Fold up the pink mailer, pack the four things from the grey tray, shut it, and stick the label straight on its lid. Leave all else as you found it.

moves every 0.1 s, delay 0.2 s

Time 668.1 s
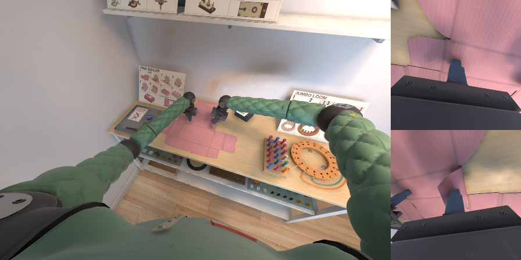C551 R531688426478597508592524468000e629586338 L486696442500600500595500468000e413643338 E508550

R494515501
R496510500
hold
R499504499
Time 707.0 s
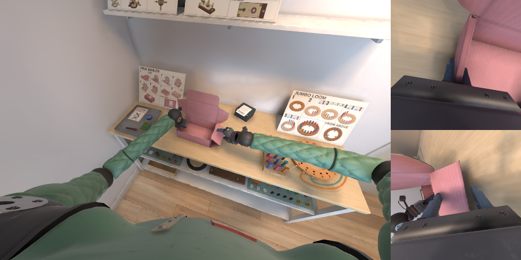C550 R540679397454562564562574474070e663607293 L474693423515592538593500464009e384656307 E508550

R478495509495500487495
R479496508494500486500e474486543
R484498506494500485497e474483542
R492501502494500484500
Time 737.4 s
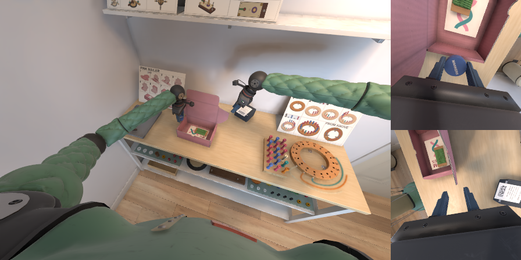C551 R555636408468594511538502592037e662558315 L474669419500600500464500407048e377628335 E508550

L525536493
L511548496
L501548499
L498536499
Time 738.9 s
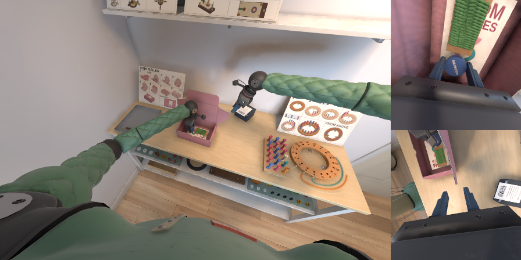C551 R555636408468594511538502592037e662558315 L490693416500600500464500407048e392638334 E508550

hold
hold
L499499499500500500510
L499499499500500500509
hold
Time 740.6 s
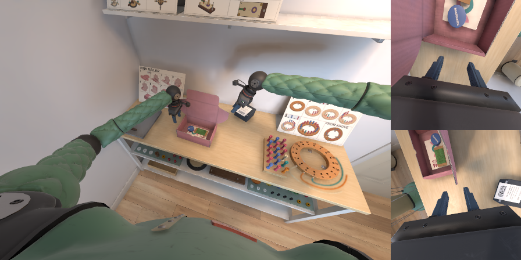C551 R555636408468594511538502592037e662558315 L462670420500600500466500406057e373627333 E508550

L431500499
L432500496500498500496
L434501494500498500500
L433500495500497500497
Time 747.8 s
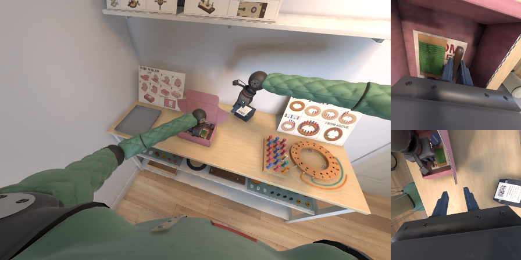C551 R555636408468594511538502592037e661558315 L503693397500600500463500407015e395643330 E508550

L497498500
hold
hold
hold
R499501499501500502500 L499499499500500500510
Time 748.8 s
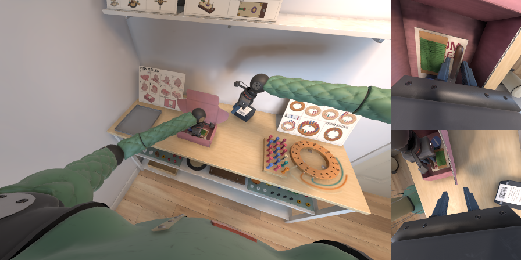C551 R555638408463592514538501592037e663561313 L502690397500600500463500407027e394642331 E508550

R499506498504500506500 L469447519
R499506498503500506500 L467451524500500500500
R499506499503500506500 L467454528e483467520
R500507498503500506500 L465456532500500500503e481461522
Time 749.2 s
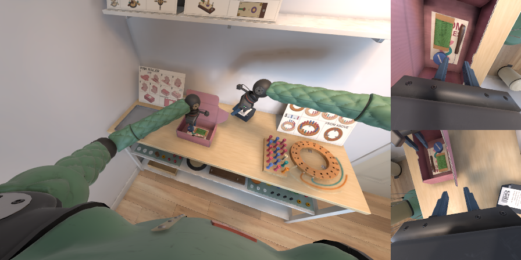C551 R555641408455587518537500593037e666565309 L492668402500600500463500407034e386634335 E508550

R500506498503500506500 L465456534
R499505498503500506500 L466457534501500500500e486463518
R499505498503500506500 L466458536e486458519
R500505498503499506500 L470464539e495465518
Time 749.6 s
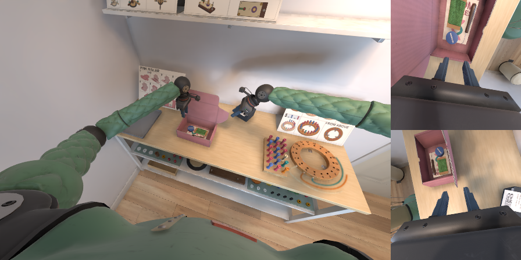C551 R556644407448583521537500593037e668569305 L478650415500600500463500407036e378620342 E508550

R500506498503499506500 L484479547e515479521
R500506498503500506500 L500497550e531490524
L506503534
hold
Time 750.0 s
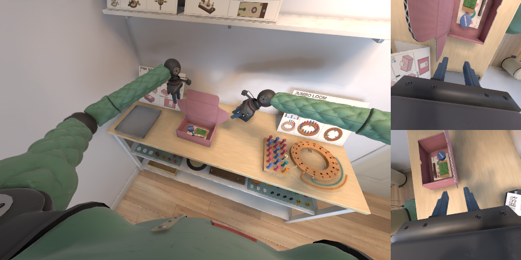C551 R556647407441577524536499593037e670574301 L467637432500600501463501407037e374606349 E508550

R498497498501500500500 L500499500
hold
R498498498
hold
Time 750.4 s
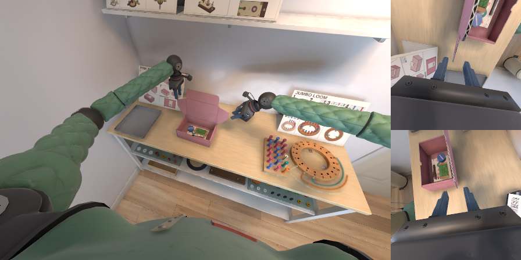C551 R556648406438574525537499593037e670575299 L468638441500600501463501407037e379604352 E508550

hold
R499499500 L501500500
R498499500 L501500499
hold
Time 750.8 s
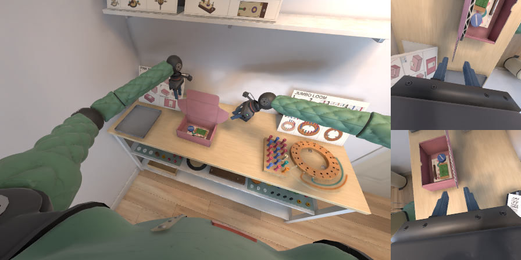C551 R556648407438574526537499593037e670576300 L469638441500600501463501407037e379604353 E508550

hold
hold
R492507501e490506513 L499509499
R485515504e485511518 L499521500
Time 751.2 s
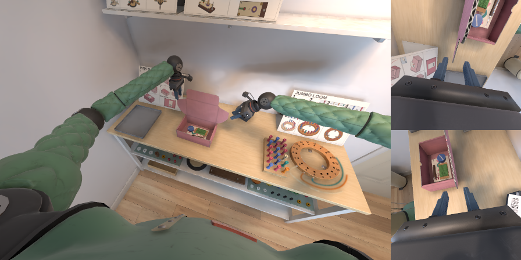C551 R555649407438574525537499593037e670576300 L469638441500600501463501407037e379604352 E508550

R480520506499500500500e481516521 L498528500
R482517507499500500463e482515519 L498524500500500499463
R487511504e486510515 L498516499
hold
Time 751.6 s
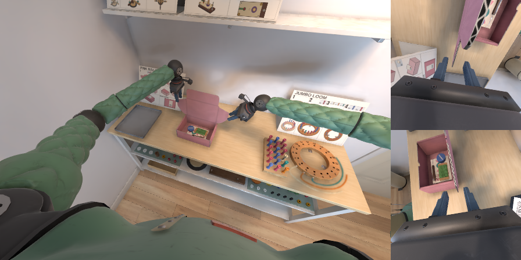C551 R551654409438574525537499593037e667578304 L469645442500600501463501407037e380607352 E508550

hold
R500498496500502500500 L500497497500498500500
R497499494500510500500 L499498494500490500500
R495499490501518500500e501507496 L497498490500482500500
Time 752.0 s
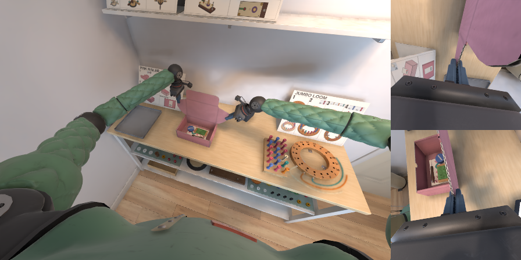C551 R548657410438575525536500593002e664580306 L469650441501600501463501407002e380609350 E508550

R492499488501523500500e500525489 L497498487501477499500
R490499487501524500500e496540486 L498498486501475499500
R489500488501526500500e492542488 L499499485500473499500
R488500489501527500500 L501499485500472499500
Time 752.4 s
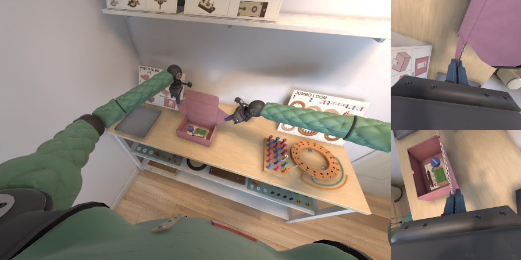C551 R547657407445574538556499583002e666582302 L468649438501600501484502401002e378611348 E508550

R486501490501529500500 L502500484501471499500
R485501490502530501500 L503500483501470498500
R483501491503530500500 L504500483502470498500
R483501492504530500500 L505500483503470497500
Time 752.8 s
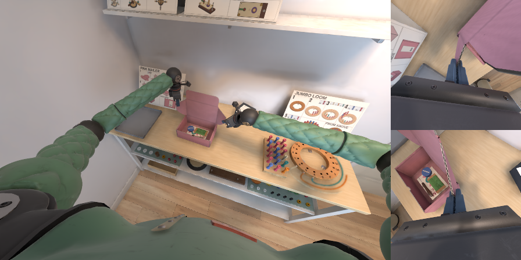C551 R542657403464574557583498556002e663599297 L468650433501600503523503403002e377616344 E508550

R482502493505530500500e461543513 L507501483503471496500
R483502495505529501500e458539516 L508502484503471496500
R482502497505528501500e454538517 L509502485503471495500
R483503498506528501500e450537517 L511502486503471495500
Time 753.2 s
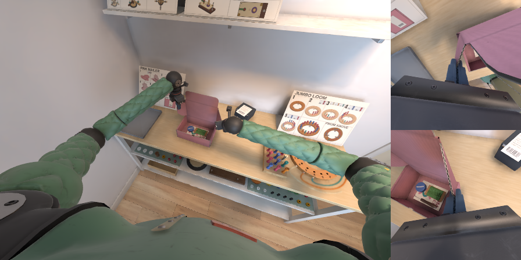C551 R536658400492570571599496515002e651617299 L470650426502600508562505421002e377624339 E508550

R483503499506528502500e449534516 L511502487503472494500
R484503499507527502500e448531515 L512503488504473493500
R485505498509524501500e453527511 L510504487506477493500
R489509495514514498500e471518503 L504509486512486492500
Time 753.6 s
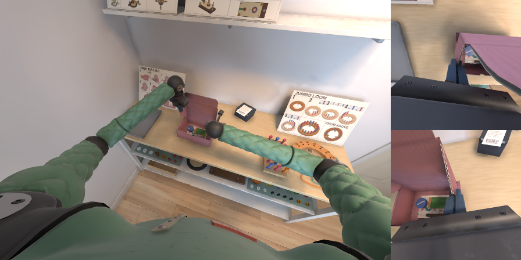C551 R530659399520564574597498475002e633631305 L474652421505599513588502453002e380632333 E508550

R494512491518505494500e488511497 L498513485517495491500
R497514489520499492500e497507494 L496515484520501492500
R499514490519497491500e499505494 L495516485520503493500
R500516492518496490500e500503496 L495518488520505494500
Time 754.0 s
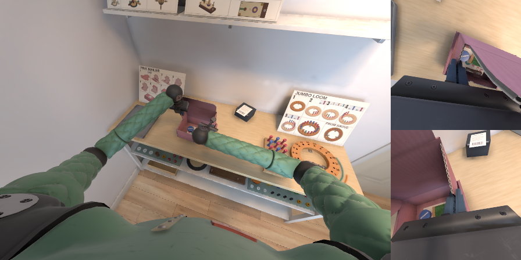C551 R526663398539549578588504453002e620640307 L476656416511595531597497475002e377640321 E508550

R501515493515496491500e500502497 L495516491517505496520
R501508496509498494500 L498509494510503498500
hold
hold
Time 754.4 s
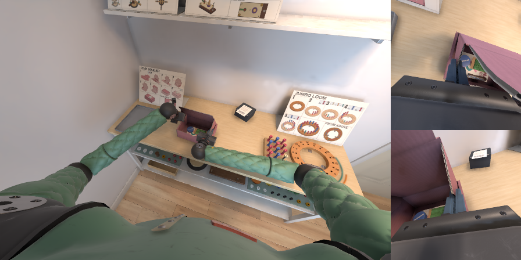C551 R525669395539523589591504459002e622641305 L473662412521582554595497469006e366644306 E508550

L498495498499502501500
L488482492497505504500
L475470490493509508507
L464470498488516514500
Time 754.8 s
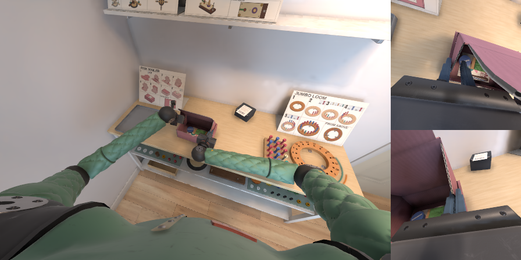C551 R525670395539519590591503459002e621641305 L473663411522580556594497467022e364644304 E508550

L461474507485523518512
L471474512486528518500
L485471512488531517505
L498468512490533515500
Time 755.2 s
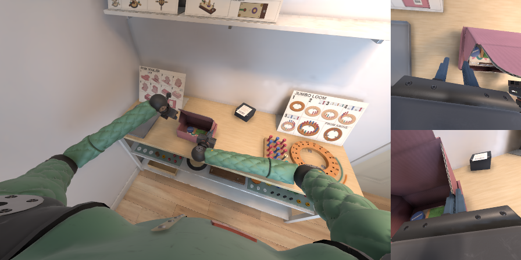C550 R525670395539520590591503459002e622641305 L460653411517590540585507448034e354629313 E508550

L506467511491534513505
L512466510492535512500
L519468506493535510506
L532471499494534509500
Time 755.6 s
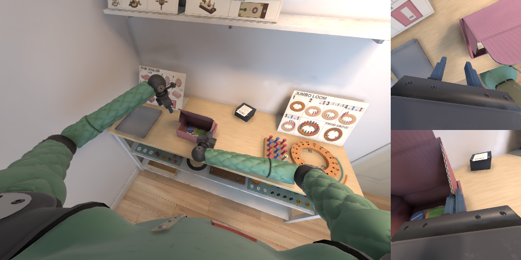C551 R526670395539519590591502460002e622641304 L457641416510598519551512415044e356616328 E508550

L545475492495533507506
L555480485496529505500
L561484481496527504506
L563486479496525503500
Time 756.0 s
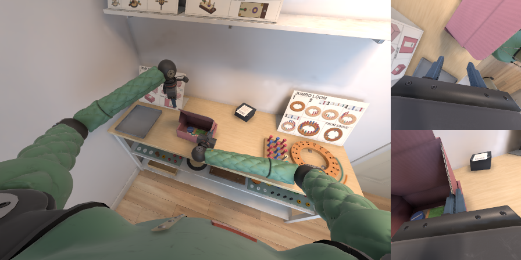C551 R525670395539519590591503459002e622641304 L469630416504600507503507400056e367608343 E508550

L555487482497522502500e537481530
L534491488498513501500e520479521
hold
hold
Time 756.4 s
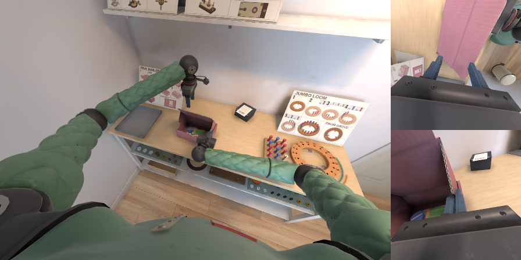C551 R525670394539519590591503460002e621641304 L493624409500600501467501406062e384604355 E508550

L498498499500500499500
hold
hold
hold
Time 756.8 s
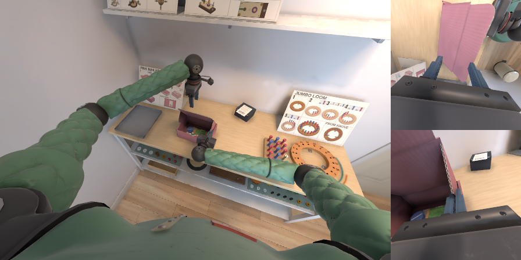C551 R525670394539520590591503459002e621641304 L496623408500600500464500407062e385601357 E508550

hold
L501498498
hold
L502498498
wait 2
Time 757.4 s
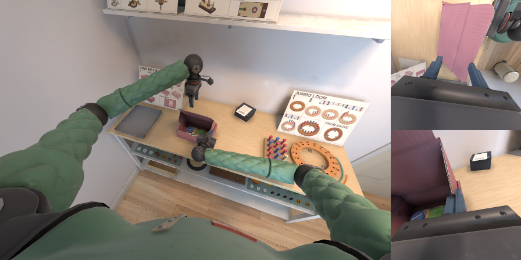C551 R525670394539520590591503459002e621641304 L496623408501600500464500407062e385601357 E508550

L501500499
L508509500e504489507
L514518500500501501500e505481511
L511521496501501501500e502482509
